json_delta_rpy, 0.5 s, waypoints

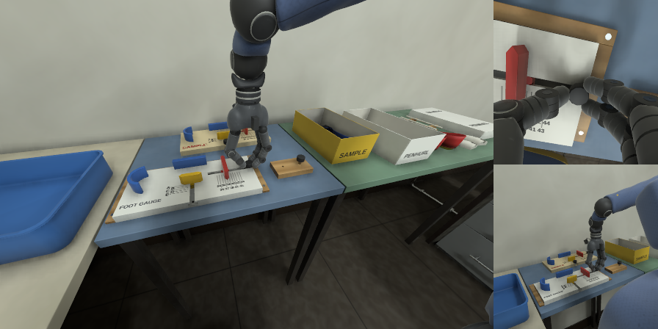R 553 -62 45, 0 0 -100, 29 -96 0, 14, tips 0 -18 176, 15 18 177, -15 18 177. Base. Camera 141 -13 334, 80 -9 -59, -11 -99 0

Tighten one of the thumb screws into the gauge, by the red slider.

{"arm": {"position": {"x": 2.7, "y": -0.9, "z": 0.8}, "rotation": {"roll": -0.2, "pitch": 0.1, "yaw": -53.9}, "grip": 0.00, "thumb": {"thumb_x": 0.0, "thumb_y": 13.0, "thumb_z": -5.0}, "index": {"index_x": 0.0, "index_y": -9.4, "index_z": -3.0}, "middle": {"middle_x": 0.0, "middle_y": -9.1, "middle_z": -3.0}}}
